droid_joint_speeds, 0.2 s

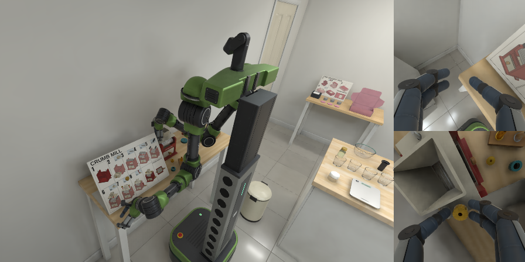R joints -52 21 105 -45 -105 -124, 456 119 174, 10 -2 -100, -91 40 -10, 29, tips 0 -23 145, 12 22 147, -12 23 147. L joints 101 -11 114 56 -107 41, 170 592 46, 41 50 -77, 78 -63 0, 32, tips 0 25 145, 12 -24 146, -12 -24 147. Torso joints 712. Base. Camera -421 886 981, 49 -69 -53, -76 -64 11

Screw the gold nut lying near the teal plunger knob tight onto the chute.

[0.08, -0.01, 0.11, 0.38, 0.11, -0.42, 0.76, 0.000, 0.000, 0.000, 0.000, 0.000, 0.000, 0.000, 0.000, 0.000, 0.00, 0.00, 0.00, 0.00, 0.00, 0.00, 0.75, 0.000, 0.000, 0.000, 0.000, 0.000, 0.000, 0.000, 0.000, 0.000, 0.000, 0.000, 0.000, 0.00]
